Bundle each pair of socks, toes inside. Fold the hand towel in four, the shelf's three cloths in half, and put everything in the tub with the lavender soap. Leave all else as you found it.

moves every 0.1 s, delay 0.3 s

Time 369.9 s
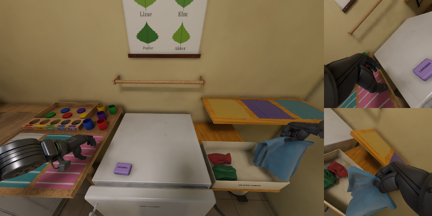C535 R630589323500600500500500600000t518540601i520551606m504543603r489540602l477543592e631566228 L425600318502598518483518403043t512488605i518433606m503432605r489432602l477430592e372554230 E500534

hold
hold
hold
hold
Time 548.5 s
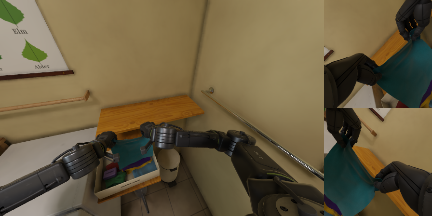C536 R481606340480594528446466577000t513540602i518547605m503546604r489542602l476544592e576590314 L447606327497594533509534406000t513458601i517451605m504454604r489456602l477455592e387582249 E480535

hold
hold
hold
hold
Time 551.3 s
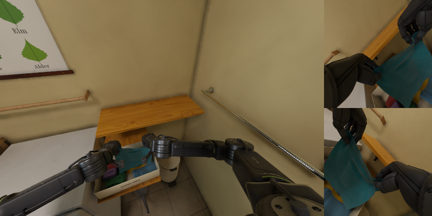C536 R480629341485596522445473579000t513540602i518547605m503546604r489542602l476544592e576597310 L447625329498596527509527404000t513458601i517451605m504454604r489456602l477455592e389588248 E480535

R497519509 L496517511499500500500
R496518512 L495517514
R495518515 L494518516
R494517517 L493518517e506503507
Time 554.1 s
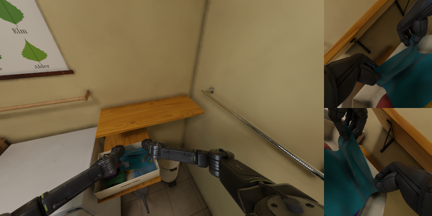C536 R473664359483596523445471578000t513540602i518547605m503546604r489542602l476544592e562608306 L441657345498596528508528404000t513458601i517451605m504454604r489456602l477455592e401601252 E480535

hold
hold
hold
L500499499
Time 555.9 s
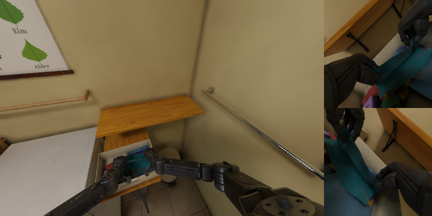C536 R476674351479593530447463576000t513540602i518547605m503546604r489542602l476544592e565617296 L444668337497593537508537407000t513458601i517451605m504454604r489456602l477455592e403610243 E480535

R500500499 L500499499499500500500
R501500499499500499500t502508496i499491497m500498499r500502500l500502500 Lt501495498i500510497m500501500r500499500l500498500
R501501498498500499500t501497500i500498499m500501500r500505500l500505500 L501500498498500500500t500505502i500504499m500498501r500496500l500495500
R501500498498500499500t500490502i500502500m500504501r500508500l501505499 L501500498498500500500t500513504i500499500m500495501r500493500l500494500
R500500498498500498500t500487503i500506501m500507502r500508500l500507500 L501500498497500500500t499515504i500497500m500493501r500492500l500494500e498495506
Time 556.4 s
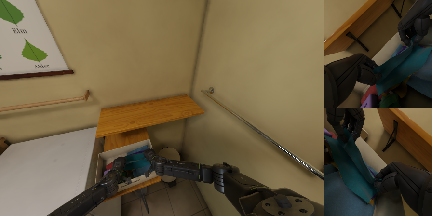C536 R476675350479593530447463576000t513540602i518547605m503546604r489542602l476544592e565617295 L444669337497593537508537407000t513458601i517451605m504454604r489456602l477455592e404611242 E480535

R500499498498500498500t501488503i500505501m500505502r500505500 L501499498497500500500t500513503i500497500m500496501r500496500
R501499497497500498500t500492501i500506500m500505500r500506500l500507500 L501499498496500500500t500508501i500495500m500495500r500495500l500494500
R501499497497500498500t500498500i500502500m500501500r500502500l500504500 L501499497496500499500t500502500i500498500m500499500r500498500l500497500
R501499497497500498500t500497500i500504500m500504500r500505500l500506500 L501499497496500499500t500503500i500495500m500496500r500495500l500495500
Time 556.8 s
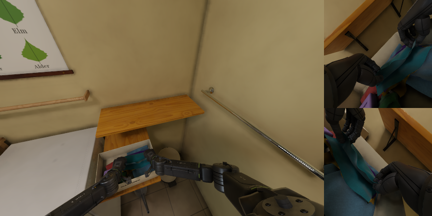C536 R476675350480594528446465577004t512532603i518549605m503549605r489549602l477549591e565617296 L444670336497594535508535407005t513468604i517451605m504450605r489450602l477449592e403610243 E480535

R501499496497500498500t500499500i500502500m500502500r500502500l500502500 L501499496496500499500t500501500i500498500m500498500r500498500l500498500
R501499496497500498500t500495500i500505500m500505500r500505500l500505500 L502499496496500500500t500505500i500495500m500495500r500495500l500495500
R501499495497500498500t500498500i500501500m500501500r500501500l500501500 L502499496496500500500t500502500i500499500m500499500r500499500l500498500
R501499495497500498500t500495500i500505500m500505500r500505500l500505500 L502498496497500500500t500505500i500495500m500495500r500495500l500495500
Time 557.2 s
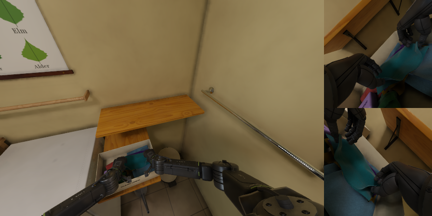C536 R477675349482595525445469578016t513525605i518554606m503553605r489554602l477556592e565616297 L444669335498595530508530405016t513475605i517446605m503446605r489446602l477444592e402608244 E480535

R501498495497500498500 L502498496497500500500
R501498496
Rt500498500 L501499498498500500500
hold
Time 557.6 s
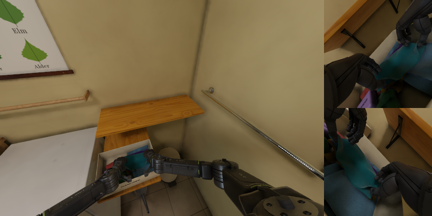C536 R477675348485596521445474579025t513521605i518558606m503558605r489559602l477560592e565614299 L445669334498597526509526404025t512479605i517441605m503441605r489441602l477439592e402607245 E480535

hold
L500500499
hold
hold
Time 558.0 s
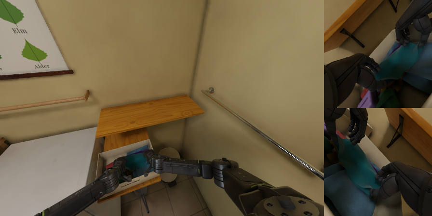C536 R477675347486597520445475579030t512518605i518561605m503560605r489561602l477562592e565614299 L445669334498597524509524403030t512481605i517439605m503439605r489439602l477438592e402607246 E480535

R502497496498500498500t500499500i500501500m500501500r500501500l500501500 L502497495498500500500t500502500i500499500m500499500r500499500l500499500
R503495492496500497500t500498500i500502500m500502500r500502500l500502500 L503494492496500499500r500498500l500498500
R503491491494500496500e502490510 L504491491494500499500t500502500i500498500m500498500l500498500
R503488491494500496500t500498500i500502500m500502500r500502500l500502500 L503489492493500499500t500502500l500498500
R503484494495500496500t500496500i500503500m500504500r500503500l500504500 L501486494493500500500t500504500i500496500m500496500r500497500l500496500
R502481495495500497500t500498500i500502500m500502500r500502500l500502500 L500484495494500500500t500502500i500498500m500498500r500498500l500498500
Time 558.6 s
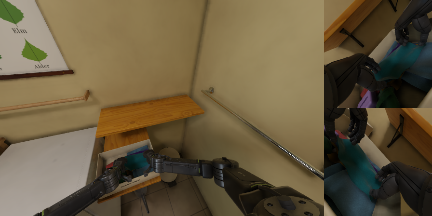C536 R477674346487597518444478580031t512517605i518561605m503561605r489562602l477563592e566614300 L445669332498598522509522403031t512483605i518439605m503439605r489438602l477437592e401606246 E480535

R503476497496500497500t500495500i500505500m500505500r500505500l500505500 L499479497496500500500t500505500i500495500m500495500r500495500l500495500
R503471498497500498500t500498500i500502500m500502500r500502500l500502500 L498476497496500499500t500502500i500499500m500499500r500498500l500499500
R504465499497500498500t500494500i500506500m500506500r500506500l500505500 L497472497497500499500t500506500i500494500m500494500r500494500l500495500e489483505
R504460500497500498500t501498500i500501500m500501500r500501500l500501500 L495469496496500500500t501502500i500499500m500499500r500498500l500499500
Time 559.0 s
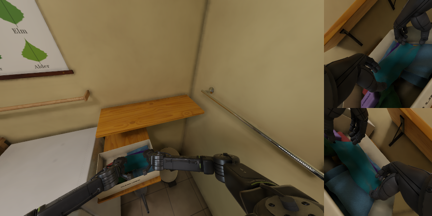C536 R478670344491599512443485581038t512514605i518564605m503565605r489565602l477567592e567610303 L446665330499599514509514401038t512486605i518435605m503435605r489435602l477433592e399603247 E480535

R505456501497500498500t501494500i500506500m500506500r500506500l500506500e507479515 L494465496496500500500t501507500i500494500m500494500r500493500l500494500
R505455501497500498500e506478515 L494464497496500500500
R504466500t500496500 L496473498i500496500
Li500498500m500498500
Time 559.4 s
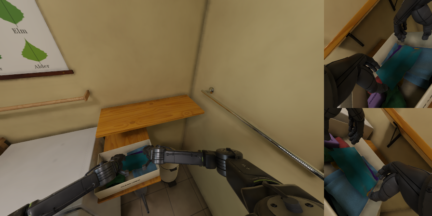C536 R480659343494599509443489582047t512510605i518569606m503569605r489570602l476571592e570606306 L445656329500599510509510401046t512490605i518431605m503431605r489431602l477429592e396598248 E480535

L499495499
hold
hold
R503489498499500499500t500497500i500503500m500503500r500503500l500503499 L497489495t500503500i500497500m500497500r501498500l500497499
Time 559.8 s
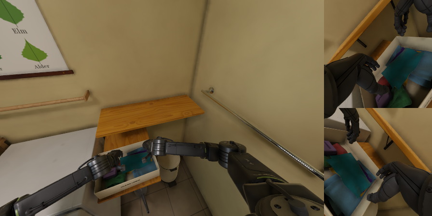C536 R481647344495600506443492582055t513506605i518573606m503573605r489574602l476575592e571600310 L443647328500600507509507401055t513495605i518427605m503427605r489426602l477425592e392593249 E480535

R505479496 L494479491499500500500i500496500m500496500r501497500
R506471495499500499500t500494500i500505500m500505500r500505500l500505498 L491471488t500505500i500495500m500495500r500495500l500495498
R506470494499500499500t500497500i500503500m501503500r501503500l500503499 L489470486498500500500l500497499
R506471494499500499500t500494500i500505500m501505500r501506500l500505498 L487471485t500505500i500495500m500495500r500495500l500496498
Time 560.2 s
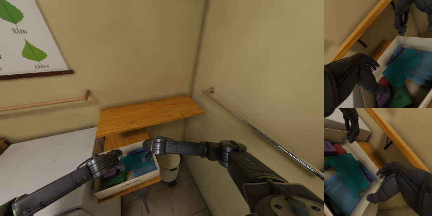C536 R481646343496600505443493582058t513504605i518575606m503575605r489575602l477576591e572600310 L443645328500600507509507401058t513496605i518425606m503425605r489425602l477424591e392593248 E480535

R507472495498500499500t500497500r500503500 L485473484498500500500i500497500
R506474495t500495500i500505500m500505500r500505500l500505498e504486507 L483474484498500500500t500505500i500495500m500495500r500495500l500496498
R506475496498500499500e504481509 L482475483498500499500l500495498
R506477496t500496500i500504500m500504500r500505500l500503498e504477511 L480477482498500500500t500504500i500496500m500496500r500496500l499494497
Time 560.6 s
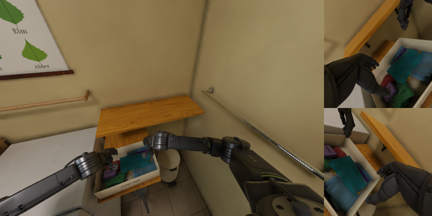C536 R483636342497600504443495582069t513499605i518580606m504580606r490581602l477580590e574596312 L439636323500600505509505401069t513502605i518419606m503420605r489419602l477420590e388588245 E480535

R506478496499499499500t500497500m500504500e504474511 L477478481498500500500t500503499i500497499m500496500r500497500
R506480496499499499500t500497499i500503499m500504500r500504500l500503498e504475510 L475480479498500500500t500503499r500497500l500497498
R506481497498500498500t500497499i500502499r500503500l500504498e504474510 L472480478498500500500t500503499i500498499m500497500r500497500l500498499
R506482497t500497499i500503499m500503500r500503500l499505497e503477508 L470482477498500500500t500503499i500497499m500497500r500497500l500498499
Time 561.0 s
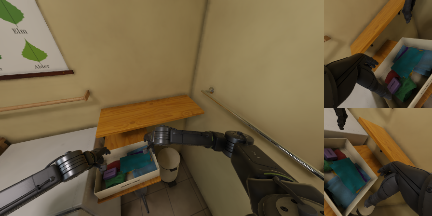C536 R485628341498600503443497582079t513494605i518585605m504584606r490585602l477583588e575591314 L432628318500600503509503400079t513507604i518414605m503415605r489414602l477416588e383582239 E480535

R506484498e503480506 L470484478
R504489498499500499500 L479489483
Rt500499500 L489494491499500500500
hold
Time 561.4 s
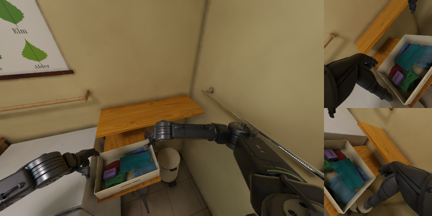C536 R488621340500600501443499582081t513490603i518589604m504589606r489590602l477586587e578581318 L422621310500600501509501400081t513510603i518411604m503411606r489410602l476412586e377574226 E480535

hold
hold
R501499499
hold
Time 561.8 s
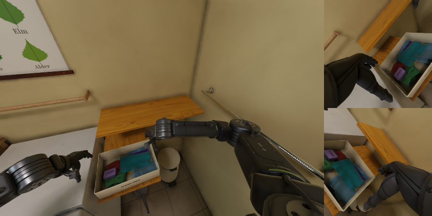C536 R488620340500600500443500582081t512489603i518589604m504589606r489590602l477585587e578579319 L419619308500600500509500400081t513510603i518411604m503410606r489410602l476412586e376572223 E480535

hold
R501499499 L501500498
hold
R501499499
L501499499
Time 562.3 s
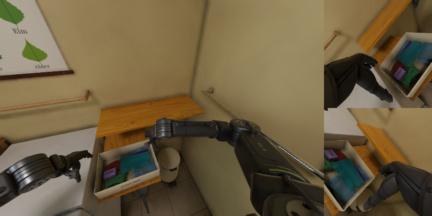C536 R488620340500600500443500582081t512489603i518589604m504589606r489590602l477585587e578579318 L419619308500600500509500400081t513511603i518411604m503410606r489410602l476412586e376572223 E480535

R501499499
hold
hold
hold
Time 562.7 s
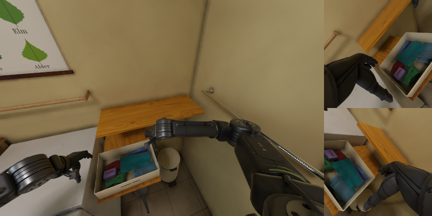C536 R488620340500600500443500582081t512490603i518589604m504589606r489590602l477585587e578579318 L419620308500600500509500400081t513511603i518411604m503410606r489410602l476412586e376572223 E480535

hold
